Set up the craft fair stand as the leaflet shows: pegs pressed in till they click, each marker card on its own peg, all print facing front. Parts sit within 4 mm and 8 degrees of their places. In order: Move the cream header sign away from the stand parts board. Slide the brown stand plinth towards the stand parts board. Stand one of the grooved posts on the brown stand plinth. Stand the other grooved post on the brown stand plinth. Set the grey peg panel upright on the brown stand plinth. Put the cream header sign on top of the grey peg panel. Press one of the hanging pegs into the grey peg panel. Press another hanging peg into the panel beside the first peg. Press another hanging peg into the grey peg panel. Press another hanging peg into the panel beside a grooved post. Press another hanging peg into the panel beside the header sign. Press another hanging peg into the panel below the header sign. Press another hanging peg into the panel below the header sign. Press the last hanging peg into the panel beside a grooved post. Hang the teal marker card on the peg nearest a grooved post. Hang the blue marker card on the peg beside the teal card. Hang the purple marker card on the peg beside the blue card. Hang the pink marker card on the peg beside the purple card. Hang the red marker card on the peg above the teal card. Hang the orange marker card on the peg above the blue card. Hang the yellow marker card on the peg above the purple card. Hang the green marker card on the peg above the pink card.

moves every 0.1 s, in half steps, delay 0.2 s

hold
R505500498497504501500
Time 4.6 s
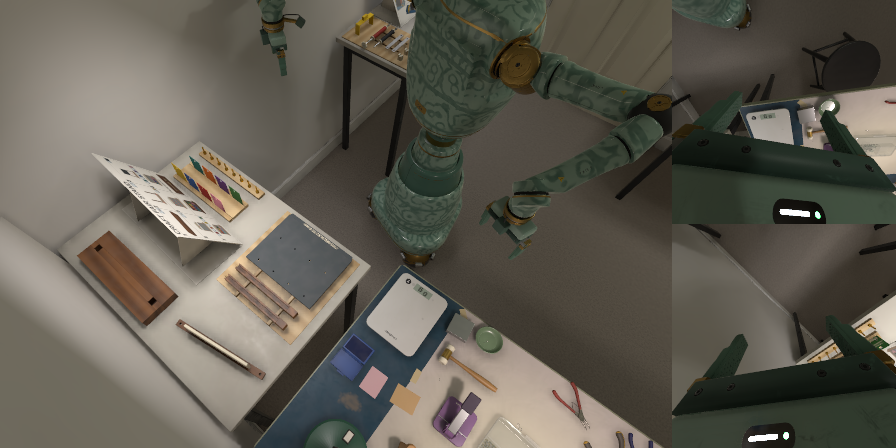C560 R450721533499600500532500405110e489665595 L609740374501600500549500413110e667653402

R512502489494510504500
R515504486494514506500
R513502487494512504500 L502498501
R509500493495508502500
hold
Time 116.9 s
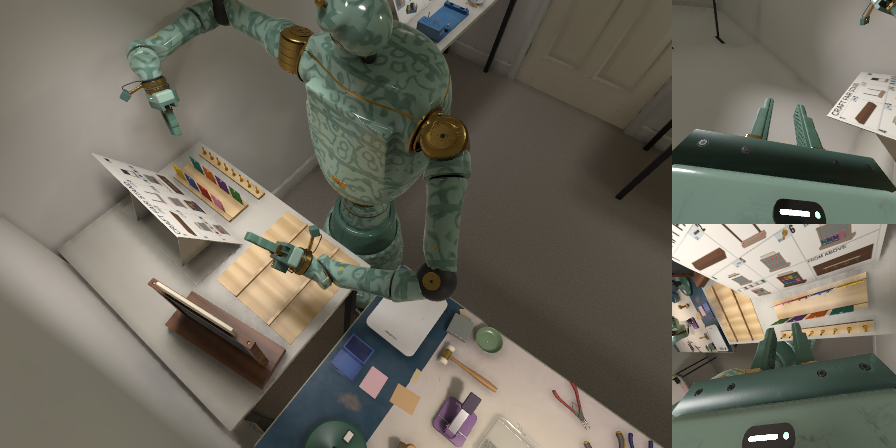C560 R377725454520586453440549564023e414674535 L444709360414455523469582548030e555705330

R508526458485528479500 L484490470510502465500e511440478
R508524458484528481500 L485492468510502465500e509442482
R508524458485528479500 L484492465512500464500e508446486
R508524460485528479500 L486490466512498464500
R506526459485530479500 L487490467512498466500
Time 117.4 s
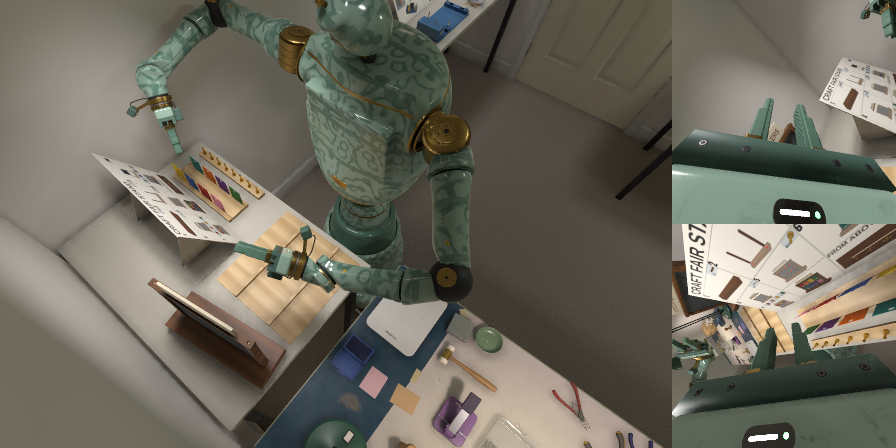C560 R380732442522575437469567568023e411674532 L440707351404482522498582557030e558690325

R506526459487530480500 L487492467512496466500
R506526459487528480500 L486492464512496466500
R506524459484528481500 L487492467513496467500
R505524461484528481500 L487492467513496467500
R505524461487528480500 L488492465512496464500e494498500
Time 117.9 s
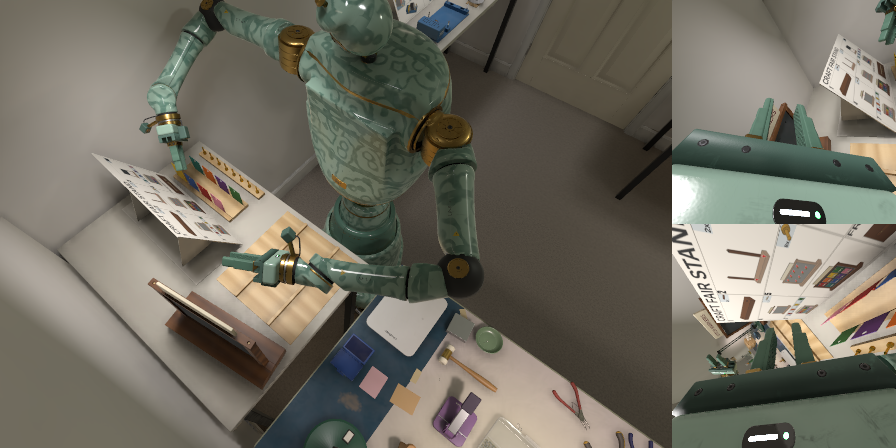C560 R381739430518561423501578562023e408675528 L436705341402511518520571567030e558677323

R503526460487528480500 L490490461512496464500e491506501
R505526461487528480500 L492494462512496466500e485488500
R506526464489530480500 L489490468512498466500
R511528468492532482500 L489492468512496466500
R515528474497532481500 L491490468512496466500
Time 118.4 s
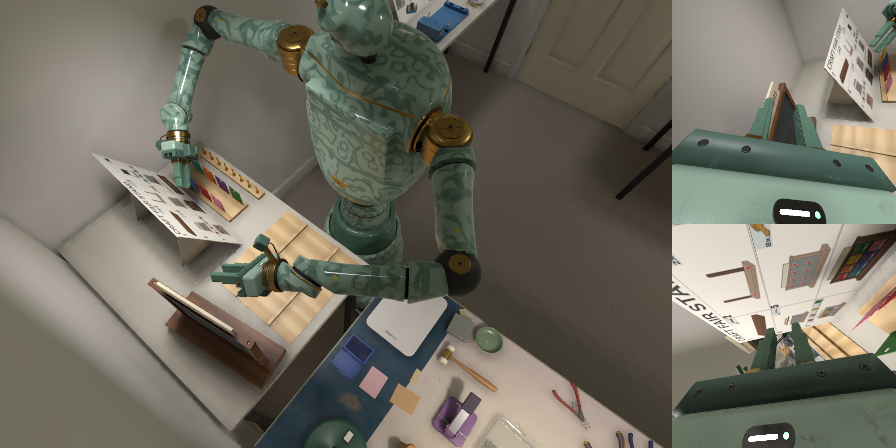C560 R383747418505548412535581547023e405679522 L432702331411542518540551577030e554674323

R521528480503530482500 L492492467512496466500
R529530488510530485500 L491490468513496467500
R535528499519528486500 L493492469514496465500
R538524513524524488500 L493490469512498464500
R539520520528522490500 L493490469512498466500
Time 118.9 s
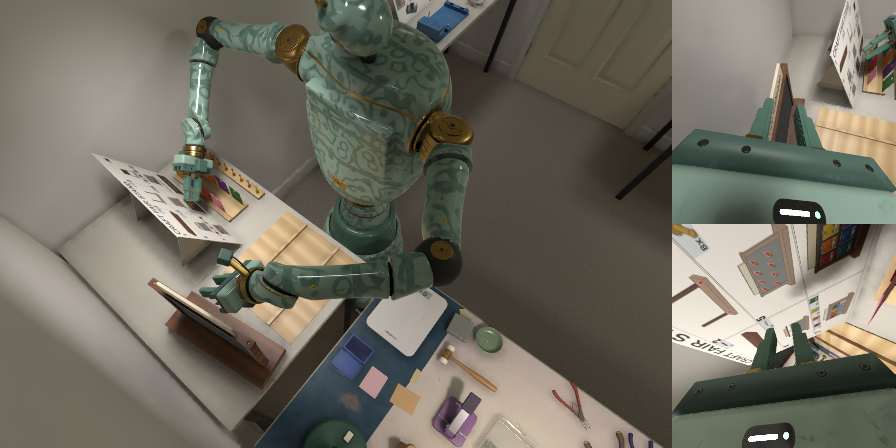C560 R389755415491554416557572540023e405686522 L430701323426563522548528583030e542666325

R542520525532518491500 L491492468512496466500
R542516530535514495500 L493496469511496468500
R542514534536512495500 L495522476509498473500e416512542
R544512535536510495500 L496550483506498479500e432536539
R544512535537510493500 L499556491e459538520
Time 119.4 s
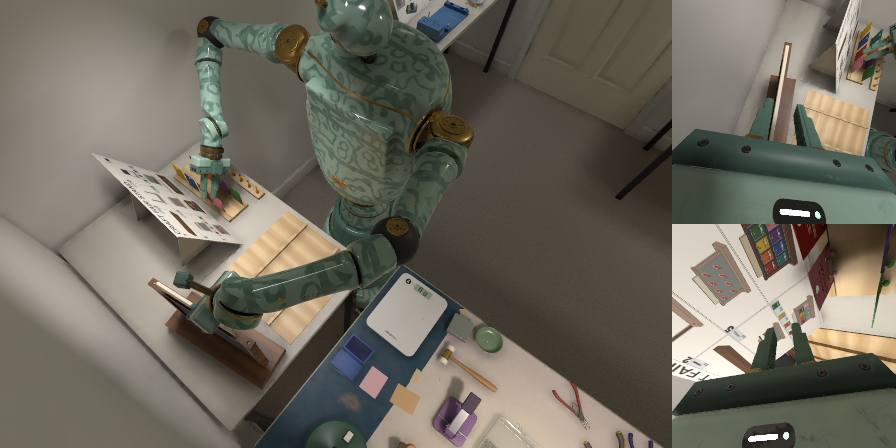C560 R400759422483576438569555548023e405685522 L428700315446579528551504586030e521663335

R542510534536510495500e491512479 L501542496500498496500e488528504
R541510536536510495500 L503524499
R543512537536512495500 L502516501
R541510536536512495500 L500506500
R541508536536512495500 L501504498
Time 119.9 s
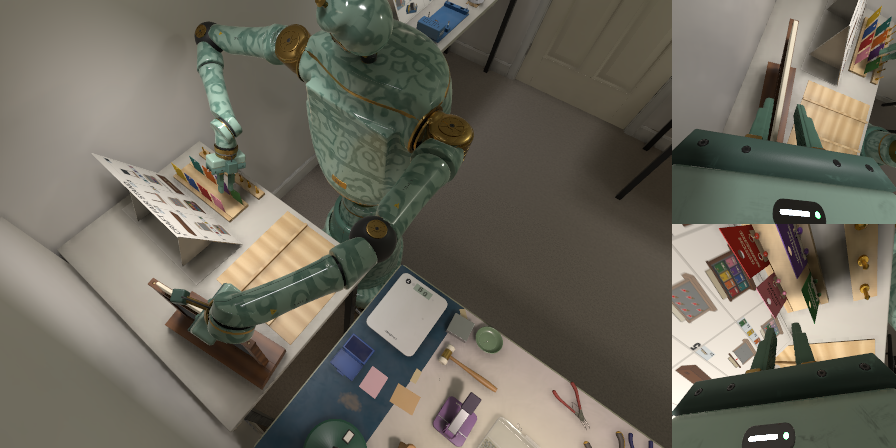C560 R411763432482593468576534555023e403687516 L428710314450582529550500587030e516669337

R541508536537512493500
R543508537537512493500
R543506537536510495500
R540504534536510497500
R524502521522506498500
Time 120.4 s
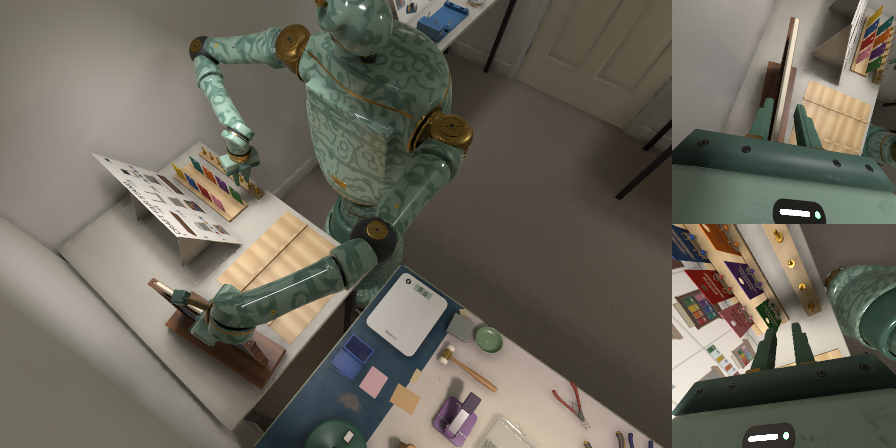C560 R423765442485599502583512554023e400692505 L428710313450582529550500587030e516669337

R508502507509502499500
hold
hold
hold
hold
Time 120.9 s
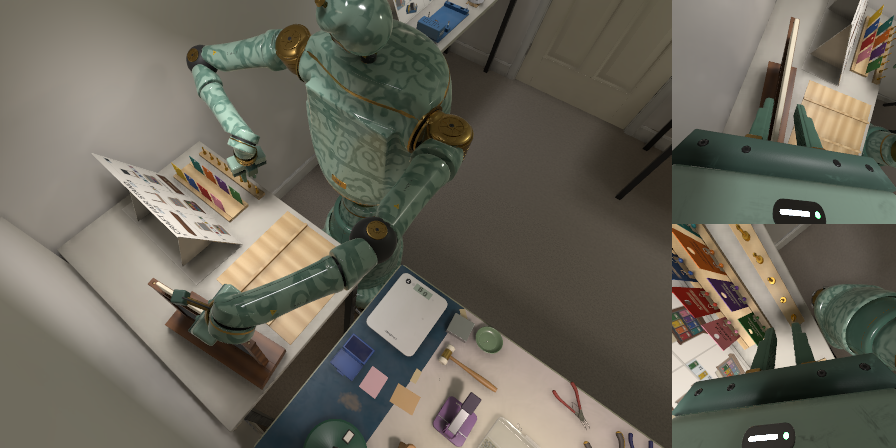C560 R426765445486598512585506553023e399693500 L428710313450582529550500587030e516669337

hold
R502502501
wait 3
R511524509510504497500
R521546517517506496500
R516548515513504499500
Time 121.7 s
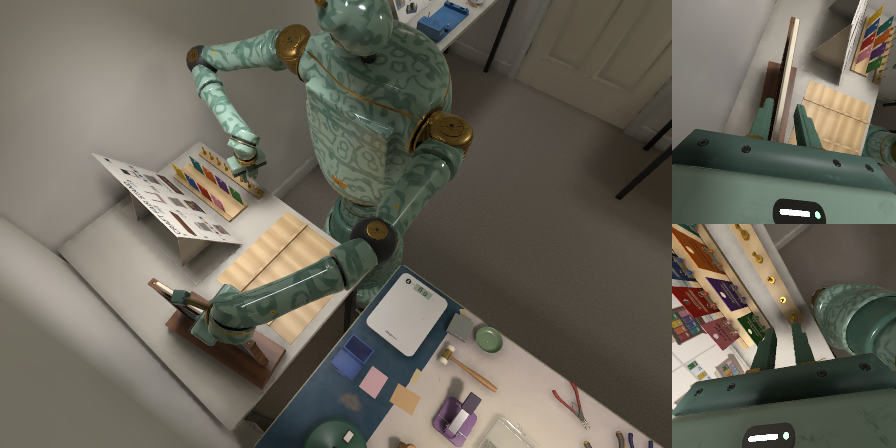C560 R426766445486598513585505553023e399694498 L428710313450582529550500587030e516669337

R506536507
R503522503
R502512501
R500506500
R500504500
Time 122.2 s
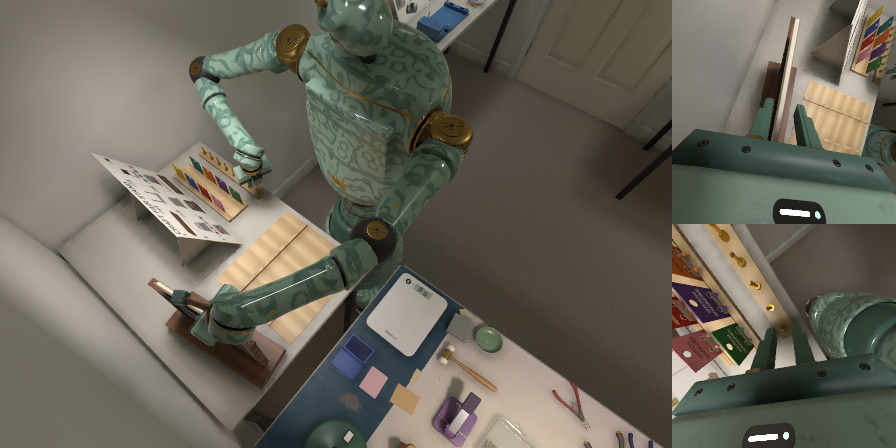C560 R429777447488597521586500550023e400699495 L428710313450582529550500587030e516669337

hold
hold
hold
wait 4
R498516499 L501518498
R494532498 L501538498500498500500
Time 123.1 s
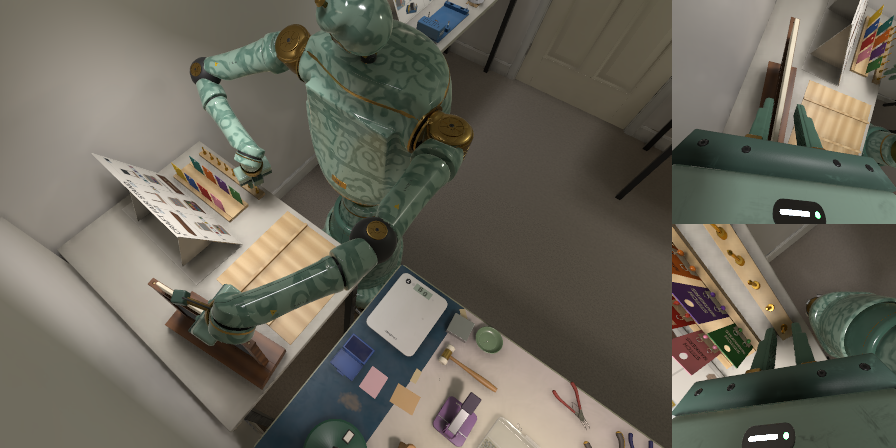C560 R429777447488597521586500551023e400700495 L428710313450582529550500587030e516669337

R496538499497500501500 L501548498
R498534499 L501546498
R500520500 L500544500
R502506501500500500500 L500538500499498502500
L502524501
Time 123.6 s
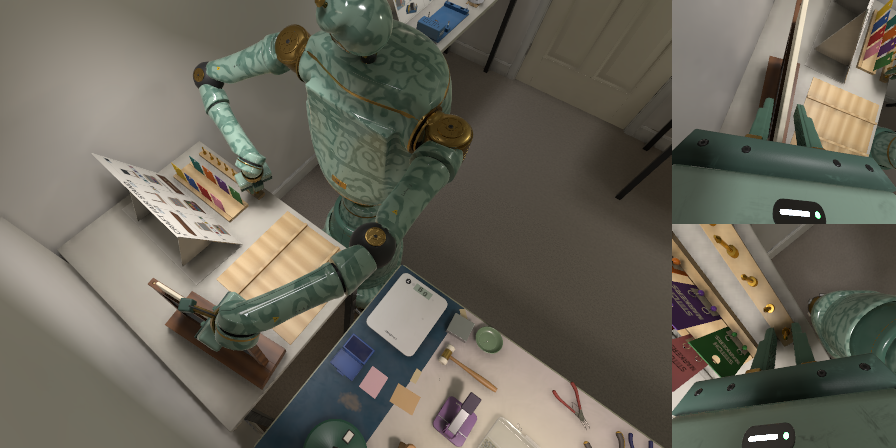C560 R428785447487597520586501550023e402704495 L428722313450582528549500587030e516676337

hold
hold
L499498502
hold
hold
